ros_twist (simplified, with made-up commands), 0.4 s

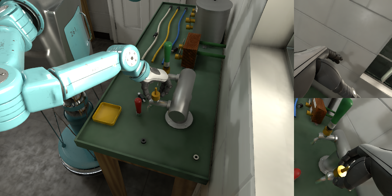R 455 -263 197, -1 0 -100, 90 43 -1, 32, tips 15 23 125, 24 71 125, 7 70 125. L 486 -4 551, 36 -86 -35, -92 -38 -1, 96, tips 15 12 123, 21 -106 124, 4 -106 125. Base. Camera 453 -746 704, -4 68 -74, 100 4 -2

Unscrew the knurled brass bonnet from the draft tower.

right_twist: {linear: {x: 0.003, y: -0.001, z: 0.001}, angular: {x: 0.01, y: -0.01, z: -1.93}}
right_gripper: {position: 0.032}
right_thumb: {thumb_x: 0.000, thumb_y: 0.000, thumb_z: 0.000}
right_index: {index_x: 0.000, index_y: 0.000, index_z: 0.000}
right_middle: {middle_x: 0.000, middle_y: 0.000, middle_z: 0.000}
left_twist: {linear: {x: 0.000, y: 0.000, z: 0.000}, angular: {x: 0.00, y: 0.00, z: 0.00}}
left_gripper: {position: 0.096}
left_thumb: {thumb_x: 0.000, thumb_y: 0.000, thumb_z: 0.000}
left_index: {index_x: 0.000, index_y: 0.000, index_z: 0.000}
left_middle: {middle_x: 0.000, middle_y: 0.000, middle_z: 0.000}
cmd_vel: {linear: {x: 0.000, y: 0.000}, angular: {z: 0.000}}
